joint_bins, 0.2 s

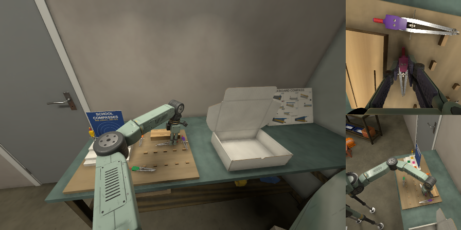R joints -3 95 88 79 88 98 30, 712 -337 40, 2 8 -100, -96 28 0, 19. Torso joints 613. Base. Camera 233 -47 567, 73 -45 -51, -52 -85 0

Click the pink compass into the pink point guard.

127 131 125 129 126 130 126 1 128 128 128 128
